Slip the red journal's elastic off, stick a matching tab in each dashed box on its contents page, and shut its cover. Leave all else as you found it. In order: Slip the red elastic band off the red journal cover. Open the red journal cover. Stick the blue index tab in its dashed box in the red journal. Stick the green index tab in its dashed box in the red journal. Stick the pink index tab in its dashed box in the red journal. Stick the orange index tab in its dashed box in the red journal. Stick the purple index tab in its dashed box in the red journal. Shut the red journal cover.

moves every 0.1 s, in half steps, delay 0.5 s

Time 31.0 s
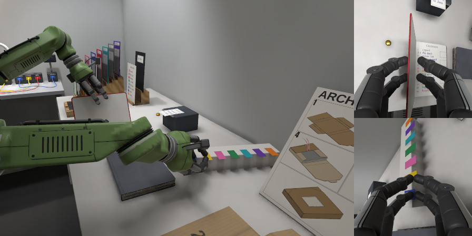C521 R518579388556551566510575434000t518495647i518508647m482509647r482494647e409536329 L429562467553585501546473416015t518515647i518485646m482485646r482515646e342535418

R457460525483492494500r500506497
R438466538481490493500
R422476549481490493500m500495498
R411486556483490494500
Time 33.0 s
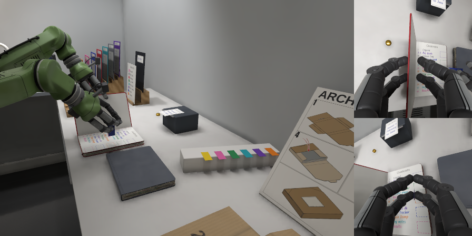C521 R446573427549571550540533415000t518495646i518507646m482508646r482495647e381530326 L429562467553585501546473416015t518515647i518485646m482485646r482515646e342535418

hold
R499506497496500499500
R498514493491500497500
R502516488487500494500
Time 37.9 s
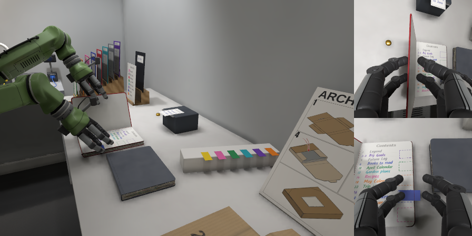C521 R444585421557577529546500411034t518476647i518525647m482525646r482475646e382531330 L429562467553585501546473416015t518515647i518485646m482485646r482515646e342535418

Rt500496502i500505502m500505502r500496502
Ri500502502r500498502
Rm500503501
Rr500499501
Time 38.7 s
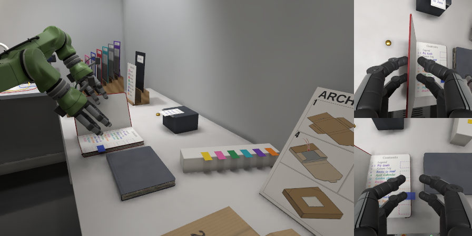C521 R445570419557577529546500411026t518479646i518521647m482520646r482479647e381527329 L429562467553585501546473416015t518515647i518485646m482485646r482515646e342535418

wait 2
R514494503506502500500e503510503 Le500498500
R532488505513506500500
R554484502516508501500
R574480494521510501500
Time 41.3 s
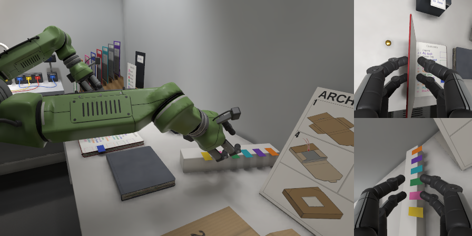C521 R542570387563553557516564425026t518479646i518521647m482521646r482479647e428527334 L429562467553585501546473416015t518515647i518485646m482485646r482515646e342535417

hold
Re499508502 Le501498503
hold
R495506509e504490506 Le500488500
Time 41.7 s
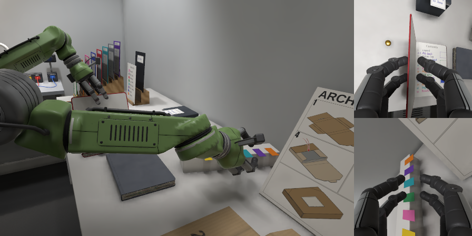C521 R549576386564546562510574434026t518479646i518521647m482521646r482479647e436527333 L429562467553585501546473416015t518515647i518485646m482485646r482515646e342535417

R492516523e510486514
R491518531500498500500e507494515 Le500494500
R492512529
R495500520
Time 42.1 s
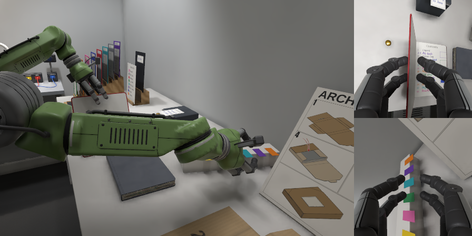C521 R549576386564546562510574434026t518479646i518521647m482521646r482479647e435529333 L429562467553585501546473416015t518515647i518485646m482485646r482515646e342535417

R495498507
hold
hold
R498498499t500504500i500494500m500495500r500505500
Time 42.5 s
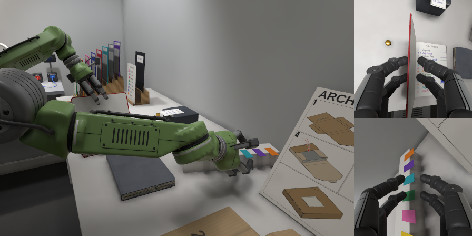C521 R548579392563546562510574434026t518479646i518521647m482521646r482479647e436527336 L429562467553585501546473416015t518515647i518485646m482485646r482515646e341533417

hold
Rt500504500i500494500r500505500
Rt500504500i500494500m500495500r500506500
Rt500504500i500494500m500495500r500506500
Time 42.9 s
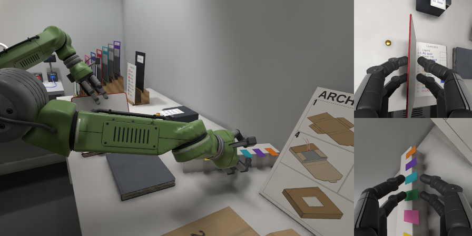C521 R548579393563546562510574434026t518479646i518521647m482521646r482479647e436527336 L429562467553585501546473416015t518515647i518485646m482485646r482515646e341533417

Rt500504500i500494500m500495500r500506500
Rt500504500i500494499m500495500r500506499
Rt500504500i500494499m500495500r500506499
Rt500504500i500495500m500495500r500505500
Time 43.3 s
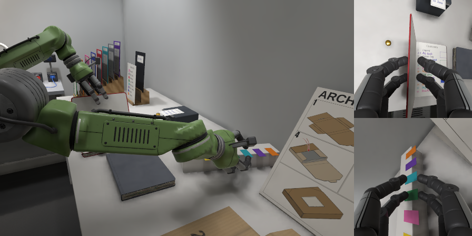C521 R548580393563546562510574434015t518483646i518514647m482516646r482484647e436527336 L429562467553585501546473416015t518515647i518485646m482485646r482515646e341533417

Rt500504500m500495500r500504500
Rt500504500m500495500r500503500
Rt500505500r500500499
R497490503t500501500i500498499m500498499r500502499
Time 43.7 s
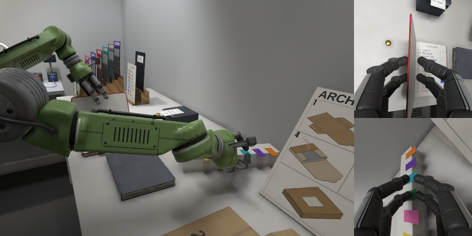C521 R548580393563546562510574434003t518488646i518507646m482510647r482491646e436527336 L429562467553585501546473416015t518515647i518485646m482485646r482515646e341533417

R497478508t500503498i500493497m500494497r500507497
R494466511498500499500
R490460509494498498500t500504498i500492497m500493497r500508497
R480458510491496497500r500507498
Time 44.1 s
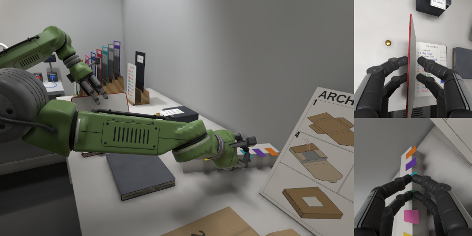C521 R548579393563546562510574434000t518492647i518506647m482507647r482493647e436527336 L429562467553585501546473416015t518515647i518485646m482485646r482515646e341533417

R461462514487494495500
R439466523485492495500
R419472531483490494500e435512503
R407480537485490495500e427520502
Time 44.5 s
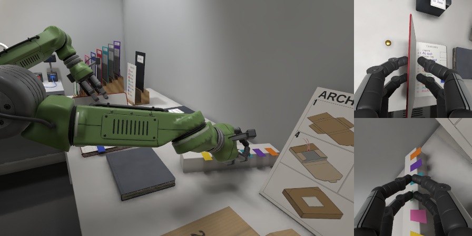C521 R547574395563547562511573433000t518492646i518504647m482507647r482494647e435525337 L429562467553585501546473416015t518515647i518485646m482485646r482515646e341533417

R400486544485492495500t500504498i500494497 Le503504503
R397492547487492495500t500503498
R397496547489492496500
R397498547489492496500
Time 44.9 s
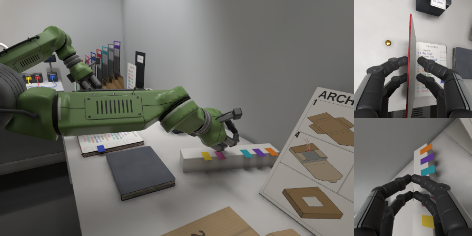C521 R533566400561552559518563425000t518492647i518504647m482507647r482494647e424526338 L429562467553585501546473416015t518515647i518485646m482485646r482515646e341533417

R397502547489492496500i500495498
R397506547489492496500
R397508547489492496500t500503499
R398510545488490498500i500496498m500494498
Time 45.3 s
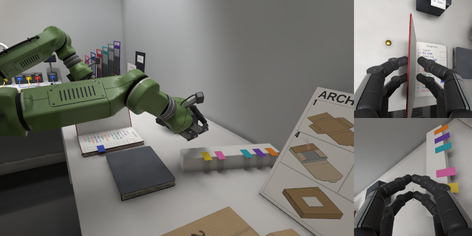C521 R514565409560555557523556421000t518491646i518504647m482507647r482494647e408529337 L429562467553585501546473416015t518515647i518485646m482485646r482515646e341533417

R398512545488490498500
R400514546489490496500
R402518544487490495500
R408524538486490497500m500494497
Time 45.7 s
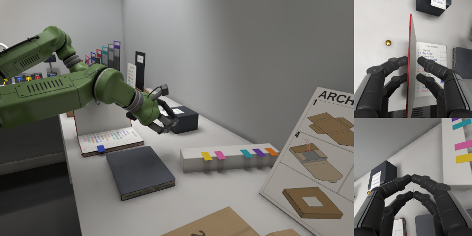C521 R492566419559559555529548417000t518491646i518504647m482507647r482494647e395529336 L429562467553585501546473416015t518515647i518485646m482485646r482515646e342533417

R419528531486490497500
R438530519486490497500
R458528506486490497500
R477520498491492497500
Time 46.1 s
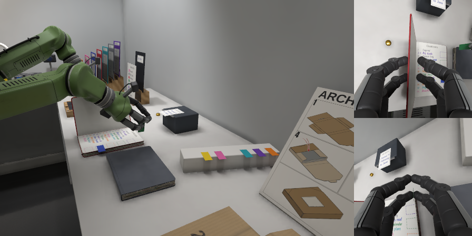C521 R471569429557562553536539415000t518491646i518504647m482507647r482494647e388530334 L429562467553585501546473416015t518515647i518485646m482485646r482515646e342533417

R491510497
hold
hold
R501506496498500499500t500502499i500496498
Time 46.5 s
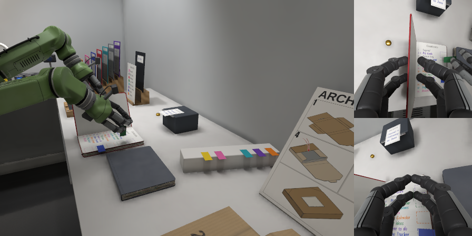C521 R457576434555567550544528415000t518491646i518504647m482507647r482494647e386531334 L429562467553585501546473416015t518515647i518485646m482485646r482515646e342533417

R503512492494498498500
R505514487489498494500r500505497
R506514483484500492500
R505514485482500490500
R505514491481500489500
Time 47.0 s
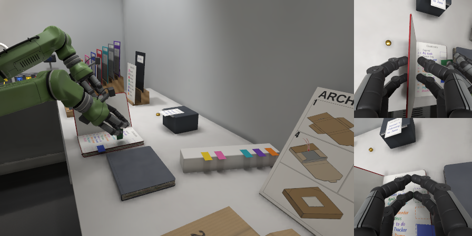C521 R456577433555567550545527415000t518491646i518504647m482507647r482494647e385531334 L429562467553585501546473416015t518515647i518485646m482485646r482515646e342533417

R502516494482500490500
R499516496486502493500
R499512496489502494500
R498506499493500495500
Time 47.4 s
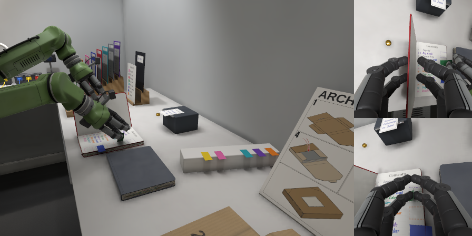C521 R458581431558569544546517413000t518491646i518504646m482507647r482494647e386531335 L429562467553585501546473416015t518515647i518485646m482485646r482515646e342533417

R499512497
R499518497498500499500i500497498
R499518496
R499516496
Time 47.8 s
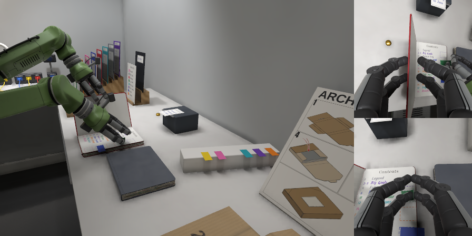C521 R459584429562570535546504411000t518491646i518504646m482507647r482494646e386532338 L429562467553585501546473416015t518515647i518485646m482485646r482515646e342533417

Rm500494498
hold
Rr500504499
Rm500494498
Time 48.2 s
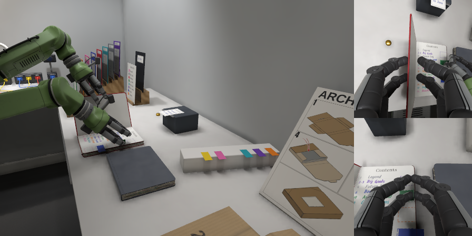C521 R458585430564569534547501412000t518491646i518504646m482507647r482495645e387532339 L429562467553585501546473416015t518515647i518485646m482485646r482515646e342533417

R500512494t500497500i500503500m500500499r500498501
R501512492t500488500i500515501m500511500r500487501
R501512490t500483500i500522501m500518500r500480501
R502510488i500520501m500518500r500478502
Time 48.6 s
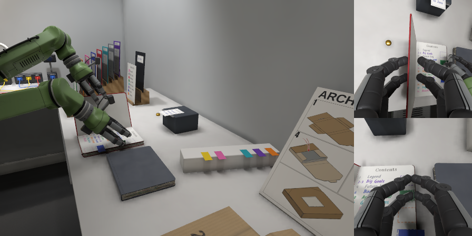C521 R458586430564569534547501412000t518491646i518504646m482508647r482495645e387532339 L429562467553585501546473416015t518515647i518485646m482485646r482515646e342533417

R503508486i500512500m500518500r500477503
R502506488m500518500r500475505
R502506488i500501500m500518501r500474506
R502506488r500475506
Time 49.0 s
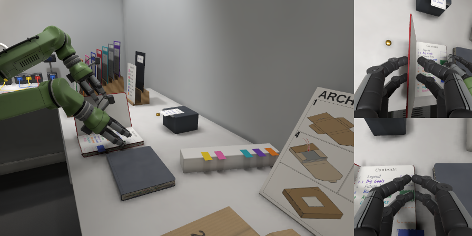C521 R459586430564569534547501412011t518484646i518511646m482511647r482493644e387533339 L429562467553585501546473416015t518515647i518485646m482485646r482515646e342533417

R503508491t500501500m500500501r500478505
R503510492i500499500m500495501
R503510492m500494501r500485504
R503508492m500495500r500488503
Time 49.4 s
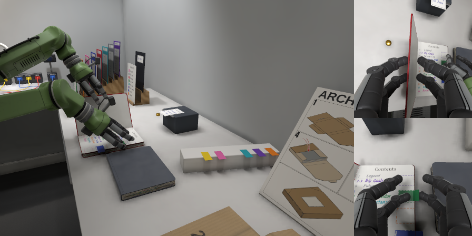C521 R459586428564569534547501412037t518474646i518526647m482524646r482483642e386533338 L429562467553585501546473416015t518515647i518485646m482485646r482515646e342533417

R503506492m500498500r500490504
R503504492r500492503
R503502492r500495502
R504500495r500497501
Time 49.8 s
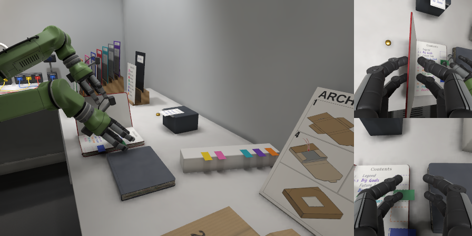C521 R460586426563569534547501412036t518474646i518526647m482527647r482470646e386533337 L429562467553585501546473415015t518515647i518485646m482485646r482515646e342533417

R503494497m500502500r500500501
R500488500r500502500
R494486513r500507498
R486492523r500509498
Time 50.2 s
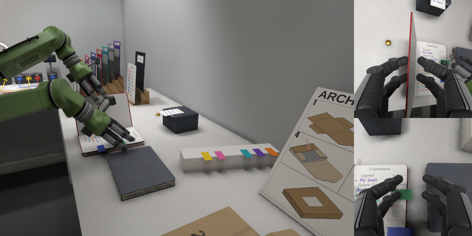C521 R461585425563570534547501412035t518474646i518526647m482523647r482466649e386532335 L429562467553585501546473416015t518515647i518485646m482485646r482515646e342533417

R488504517r500507498
R494512506r500505499
R497516501
R498518499
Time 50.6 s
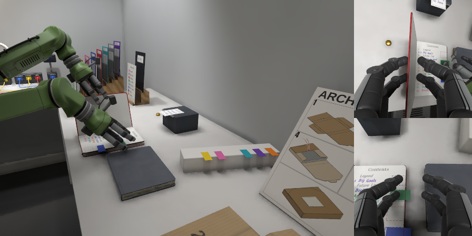C521 R461584426563570534547500412035t518475646i518526647m482525647r482467649e386532336 L429562467553585501546473416015t518515647i518485646m482485646r482515646e342533417

R499514497
R499510496
R499500496r500499501
R499486496t500502501i500496500m500497500r500501501
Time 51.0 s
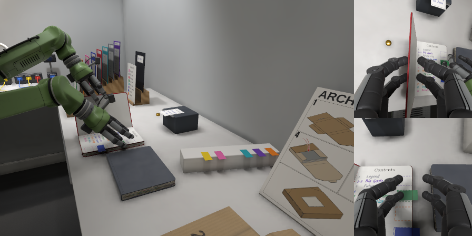C521 R459586429563570534547500411035t518475646i518526647m482525647r482475647e386532338 L429562467553585501546473416015t518515647i518485646m482485646r482515646e342533417

R499464496t500504500m500496500r500503500
R500440494t500504500i500496500m500496500
R502432488t500503499i500494498m500494498r500506498
R504434489t500501500i500499500m500499500r500502500
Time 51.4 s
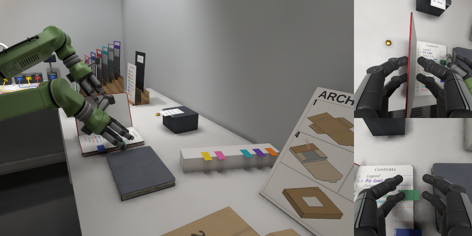C521 R459586429563569534547501411035t518475646i518526647m482525647r482476646e386533338 L429562467553585501546473416015t518515647i518485646m482485646r482515646e342533417

R503458492t500502499i500495498m500496499r500504499
Rt500500501i500502501m500501501r500499501
hold
Rm500502501
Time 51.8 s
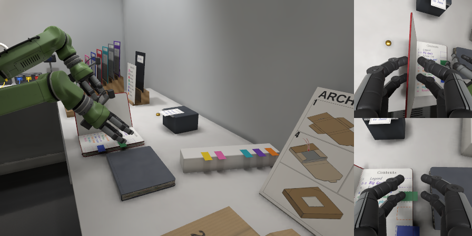C521 R459577428563570534547501412028t518478646i518522647m482522647r482478646e386530337 L429562467553585501546473416015t518515647i518485646m482485646r482515646e342533417

R501498498502500501500i500501500
R513492498508502503500
R529486495513504505500
R549482487517508506500
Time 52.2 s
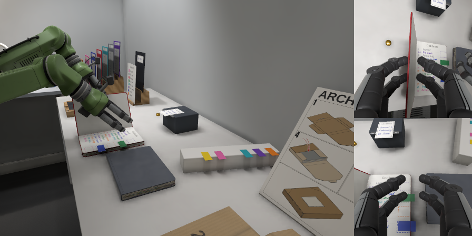C521 R460570427563570534547500412024t518479646i518519646m482519646r482481646e386528336 L429562467553585501546473416015t518515647i518485646m482485646r482515646e342533417

R567482477521508507500
R581484462523508508500
R589486450523508508500
R592488443521508507500
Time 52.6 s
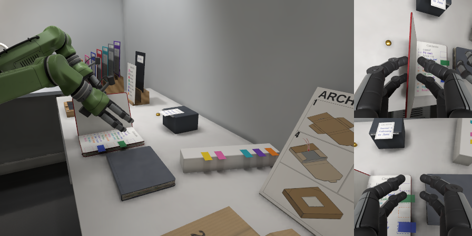C521 R462569427563569535546504411026t518479647i518521647m482521647r482480647e387528336 L429562467553585501546473416015t518515647i518485646m482485646r482515646e342533417

R592492441519508507500
R592494441519508507500
R593496439519508507500
R591500439519508507500
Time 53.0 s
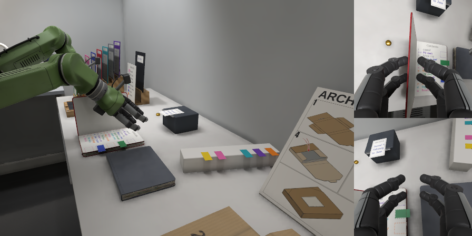C521 R477566421561567542540520410026t518479647i518521647m482521647r482480647e390528335 L429562467553585501546473416015t518515647i518485646m482485646r482515646e342533417

R591502439521506507500
R591504440520506509500
R592508441520508509500
R592514443522508510500
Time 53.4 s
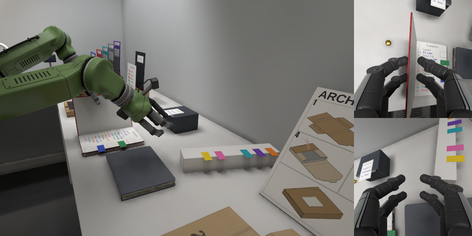C521 R500565407560564549532537413026t518479647i518521647m482521647r482480647e398528335 L429562467553585501546473416015t518515647i518485646m482485646r482515646e342533417

R589522446523508512500
R576530459525508513500
R564536469525508513500
R539536486523508512500
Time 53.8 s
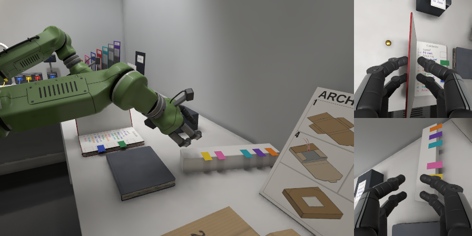C521 R517565396558560555527550418026t518479647i518521647m482521647r482480647e411527334 L429562467553585501546473416015t518515647i518485646m482485646r482515646e341533417

R515530499518506510500
R501520504508504507500
R497504501
hold
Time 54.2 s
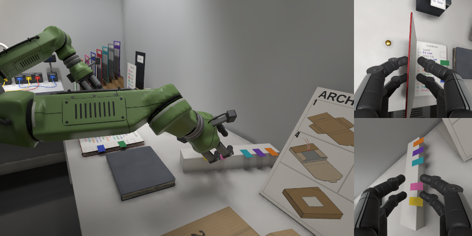C521 R535571386556555562517566427026t518479647i518521647m482521647r482480647e427526332 L429562467553585501546473416015t518515647i518485646m482485646r482515646e341533417

hold
R497498501
hold
R497498501
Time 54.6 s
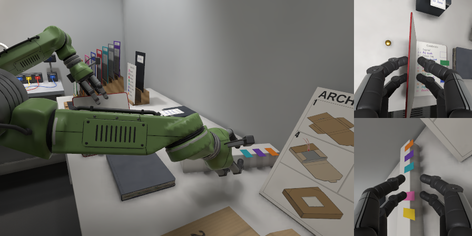C521 R540576385555551566510574434026t518479647i518521647m482521647r482480647e431526331 L429562467553585501546473416015t518515647i518485646m482485646r482515646e341533417

R497498503
hold
hold
hold
R496510511
